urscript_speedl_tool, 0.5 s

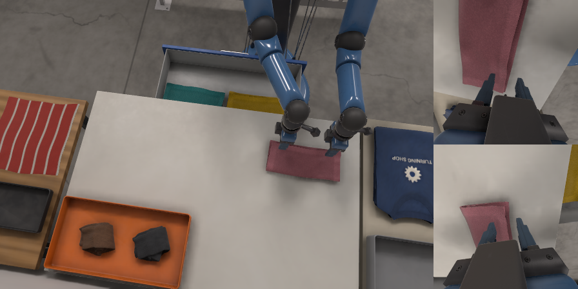R 237 1145 396, -2 100 -8, 14 9 99, 46. L 410 1145 368, -2 100 -9, 14 9 99, 46. Base. Camera 2039, -1 95 32, 100 1 0

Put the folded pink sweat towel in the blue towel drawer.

speedl(in_tool([0.000, 0.000, 0.000, 0.00, 0.00, 0.00]), a=5) # right
rq_move(131) # right
speedl(in_tool([0.000, 0.000, 0.000, 0.00, 0.00, 0.00]), a=5) # left
rq_move(130) # left
set_base([0.000, -0.006, 0.000])
